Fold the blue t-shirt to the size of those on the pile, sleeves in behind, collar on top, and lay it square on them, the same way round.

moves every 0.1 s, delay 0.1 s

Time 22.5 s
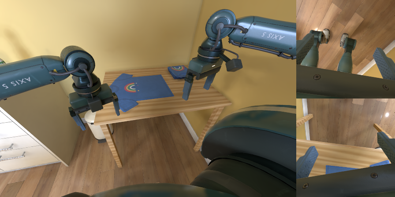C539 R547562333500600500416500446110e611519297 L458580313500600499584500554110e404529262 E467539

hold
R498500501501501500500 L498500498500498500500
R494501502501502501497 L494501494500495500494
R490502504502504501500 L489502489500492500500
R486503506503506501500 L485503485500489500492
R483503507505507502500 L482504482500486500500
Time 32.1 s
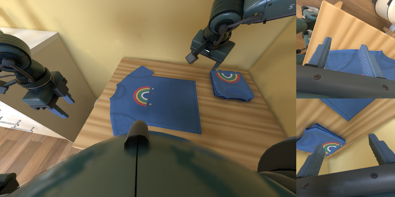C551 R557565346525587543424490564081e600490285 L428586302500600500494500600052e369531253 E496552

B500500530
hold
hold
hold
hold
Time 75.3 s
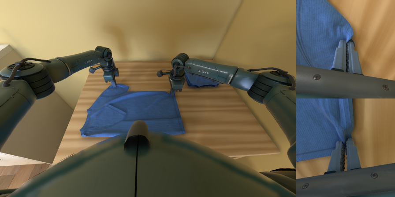C551 R536624355500600500493500600006e591559304 L447626371501600500494500600002e421551304 E496552

hold
L499505500
hold
hold
L499504499
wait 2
L499504500499500501500
hold
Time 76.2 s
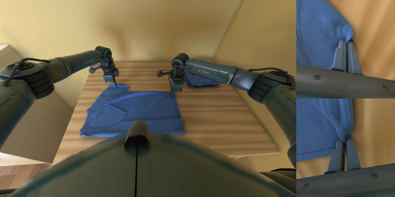C551 R536624355500600500493500600006e591559304 L447626371501600500494500600002e421551304 E496552

L499505500
hold
hold
L499504500
hold
hold
hold
hold
hold
L499505500
hold
hold
L499504500
hold
hold
hold
hold
hold
hold
L499505500
hold
hold
L499504500
hold
hold
hold
hold
hold
hold
L499505500
hold
hold
L499504500
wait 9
R501502500 L499503500
R501501500 L499502500
R501501500500501500495
R500500500 L499501500
R500500500500500500500
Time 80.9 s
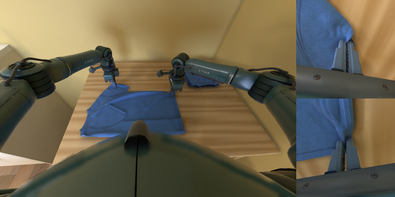C551 R537624354500600500494500600003e591558304 L447626371500600500494500600002e422551304 E496552

hold
hold
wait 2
Re501496501
Re501489503
Re500481506
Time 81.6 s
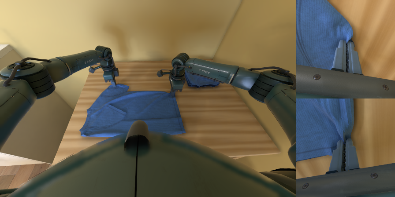C551 R537624354500600500494500600003e591556304 L447626371500600500494500600002e422550304 E496552

R499501499e499479506
Re498479506
Re498478505 L500501500
R500500500e498481504 L500499499
R500499500501500500500e501488501 L500495499502500500500
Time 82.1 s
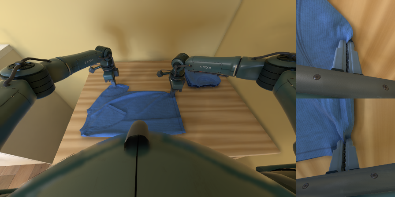C551 R537624354500600500494500600003e590545307 L447626371500600500494500600002e421550304 E496552

R500497499503500500500 L500489498503500500500
R500494499505500500500 L500482496505500500500
R500492499506500501500 L500478494506500500500
R501491498507500501500 L500476492507500501500
R500491497508500501500 L500476490507500501500
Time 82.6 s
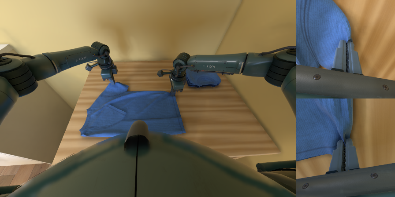C551 R537621354499600509494491599003e594542306 L447617368499600509494491599002e411544301 E496552

R500491496508500500500 L500476488508500500500
R500491496508500500500 L500476487508500500500
R501491495508500501500 L500477484507500500500
R501492494508500501500 L500478482507500501500
R501493493508500501500 L500480480507500501500
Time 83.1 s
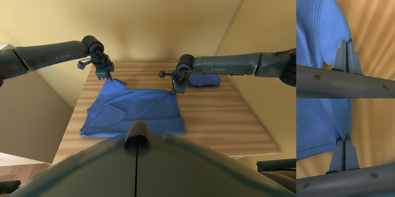C551 R537616351498597524494476597003e600540303 L447604361499597523494477597002e398537294 E496552

R500493493508500500500 L500483479507500500500
R500494493508500500500 L500487478506500500500
R501495492508500500500 L501490477506500500500
R501496491508500501500 L501492475506500501500
R501497491508500501500 L501492474506500501500
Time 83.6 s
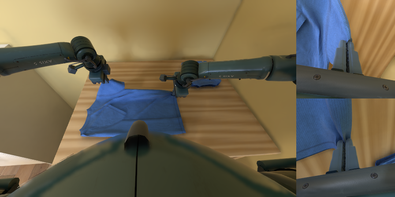C551 R537613347498593537494463593003e604539299 L448597349498594535494465594002e389534286 E496552

R501497491508500501500 L501493473506500501500
R501498491508501500500e505500496 L501496473506500500500
R500499491507501500500e504500497 L501500474506500500500e490499488
R500500493507500500500 L501505475505500500500
R501503493506500501500 L502509475505500501500
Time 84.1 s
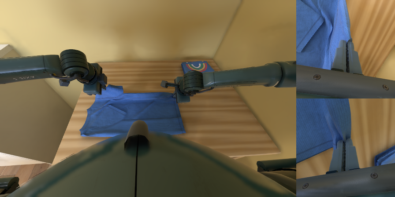C551 R537612343497587550495450587003e607540297 L448596335498589545494455589002e383534280 E496552

R501505493506500501500 L501513474505500501500
R500504494507500501500 L501514476505500500500
R500504495507500500500 L501516477504500500500
R500505495506500500500 L502517478504500501500
R500505495506500500500 L502517479504500501500
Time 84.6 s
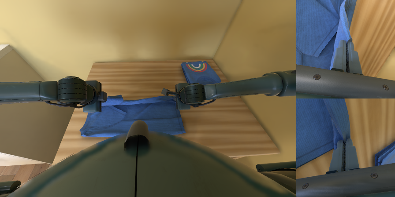C551 R537615340497581559495441580003e609544295 L449603323497585552495448585002e380540276 E496552

R501505495505500501500 L501519480503500500500
R501506496505500501500 L501521481502500500500
R500506496505500500500 L501522482502500500500e501512499
R496507495505500501500e493498507 L502523484502500500500
R494508494504500501500e478472523 L501522487
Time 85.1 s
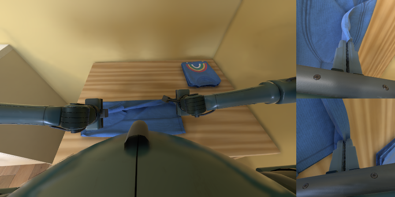C551 R537618337496575566496434575003e608547295 L450614313497583556495444583002e380547275 E496552

R498507497503500500500e464450533 L500519489501500500500
R502505499e454445531 L500514492501500500500
R505503500500501499500e457454522 L501510495501500500500
R504501500500501499500e474474511
hold
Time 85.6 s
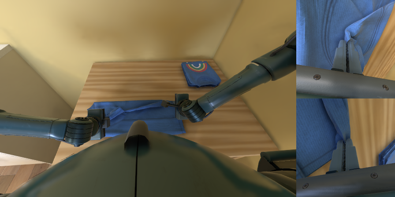C551 R537620337496572569496431572003e590525308 L450621309497582557495443582002e381551275 E496552

hold
hold
R500500500
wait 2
R502501500496500500510e508501496 L500501500497500500510
R502502499491500500519e514500493 L500501499493500500520
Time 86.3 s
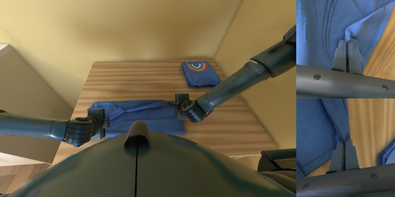C551 R537620336496573569496431573004e591525307 L450620309497582557495443582003e381551275 E496552

R502502499487500499500e513496493 L501500498490500499500
R501501498485499499514e511493493 L500500497488500499516
R500499496484499499500e508492494 L499500496487500499500
R500499494483500499512e507493495 L500500494486500499511
R500499494483500499500e503494497 L501500493486500499500
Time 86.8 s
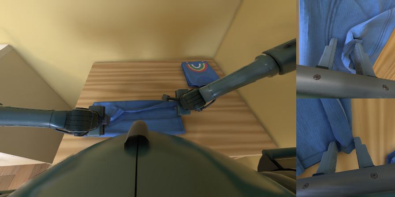C551 R538620335497588548495452587036e596522304 L450621308498592539494461592036e381546276 E496552

R500500494484500499500e502498498 L501501493487500499500
R500500496490500499500e502500499 L500501496491500500500
R500500498496500500500
hold
L500500499
